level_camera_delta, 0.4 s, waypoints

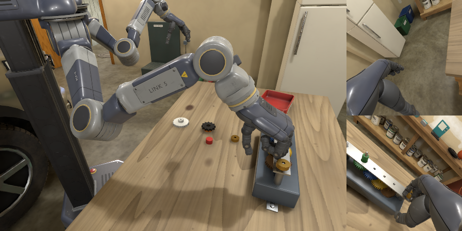R 182 315 334, 2 100 -1, 94 -2 -33, 27, tips 15 17 124, 16 74 125, 7 43 74, -10 40 66, -21 39 59. L 13 243 1110, 0 100 0, -95 0 -32, 96, tips 15 12 123, 21 -106 124, 4 -106 125, -13 -107 122, -28 -104 102. Base. Camera 429, -3 53 85, 100 5 0

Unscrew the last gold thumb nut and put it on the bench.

R491501466500503500501t500500500i499504500m499500500r500500500l500500499 L500500499500500500500
